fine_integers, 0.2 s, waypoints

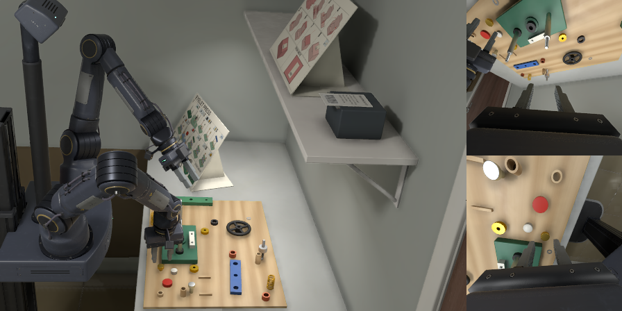R 350 -153 61, -4 17 -98, -97 -25 0, 38. L 441 17 242, 57 -34 -75, 50 87 -1, 43. Base. Camera 354 -1588 1190, 12 88 -47, 99 -9 8
35050,-15253,6127,-23975,18491,2103,3754,44076,1683,24153,6273,23467,-2497,4280,0,0,0

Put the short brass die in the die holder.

34767,-15158,5361,-23906,18620,1978,3755,45941,3530,23682,7434,23114,-2826,4280,61,44,-2
